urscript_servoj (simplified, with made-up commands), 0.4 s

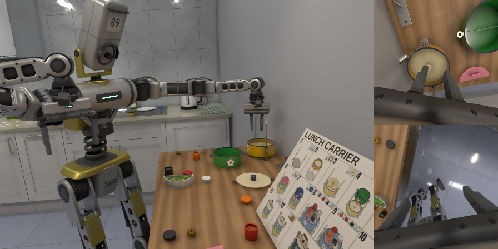R joints 145 71 -123 128 -65 96 -110, 310 -280 277, 0 0 -100, -29 -96 0, 110. L joints 80 62 -73 56 81 -94 -81, 489 533 145, 1 0 -100, -96 -28 -1, 33. Torso joints 455. Base. Camera 976 -631 481, -60 77 -24, 80 60 -6
right: servoj([2.5357, 1.2326, -2.1432, 2.2255, -1.1287, 1.6786, -1.9150])
right: rq_move(0)
left: servoj([1.3920, 1.0857, -1.2711, 0.9790, 1.4204, -1.6324, -1.4152])
left: rq_move(179)
set_torso([0.455])
set_base([0.000, 0.000, 0.0000])

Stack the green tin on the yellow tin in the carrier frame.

right: servoj([2.5351, 1.2338, -2.1439, 2.2273, -1.1305, 1.6773, -1.9144])
left: servoj([1.3655, 1.1491, -1.2577, 1.3027, 1.4560, -1.6643, -0.4245])
left: rq_move(186)
set_base([0.000, 0.000, 0.0004])
